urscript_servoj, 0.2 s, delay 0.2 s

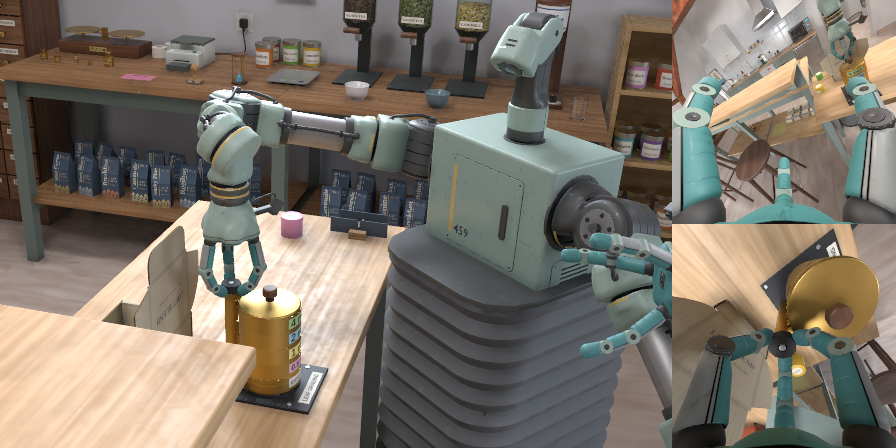R joints 101 34 -87 100 -121 121 138, 494 -155 177, 0 -1 -100, 39 92 -1, 23, tips 0 -21 146, 16 10 146, -15 10 146. L joints 19 44 77 144 -101 120 -120, 269 339 344, 80 -60 -7, -60 -80 -4, 142, tips 0 82 147, 71 -41 147, -71 -41 147. Torso joints 350. Base. Camera 1044 875 801, -54 -74 -40, -82 58 4
servoj([1.7550, 0.5900, -1.5156, 1.7385, -2.1197, 2.1121, 2.4065]) # right
rq_move(214) # right
set_thumb([0.000, -0.021, 0.146]) # right
set_index([0.016, 0.010, 0.146]) # right
set_middle([-0.015, 0.010, 0.146]) # right
servoj([0.3234, 0.7717, 1.3426, 2.5111, -1.7667, 2.0912, -2.0934]) # left
rq_move(0) # left
set_thumb([0.000, 0.082, 0.147]) # left
set_index([0.071, -0.041, 0.147]) # left
set_middle([-0.071, -0.041, 0.147]) # left
set_torso([0.350])
set_base([0.000, 0.000, 0.0000])

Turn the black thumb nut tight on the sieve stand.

servoj([1.7580, 0.5895, -1.5172, 1.7350, -2.1182, 2.1143, 2.4023]) # right
rq_move(211) # right
set_thumb([0.000, -0.023, 0.146]) # right
set_index([0.018, 0.010, 0.146]) # right
set_middle([-0.016, 0.011, 0.146]) # right
servoj([0.3234, 0.7716, 1.3416, 2.5111, -1.7672, 2.0907, -2.0932]) # left
